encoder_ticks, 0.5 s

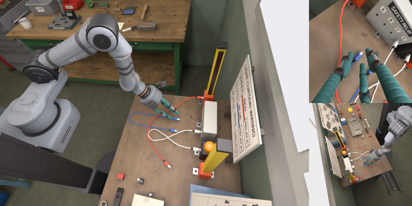R joints -1 75 64 120 30 -48 105, 290 -463 56, -3 -62 -79, -4 -79 62, 38. Torso joints 909. Base. Camera -110 -546 794, 51 22 -83, 20 -97 -13
2039,2899,2771,3411,2387,1502,3237,38,909,0,0,2048

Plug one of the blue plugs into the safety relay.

2040,2898,2795,3395,2396,1493,3238,28,909,0,0,2048
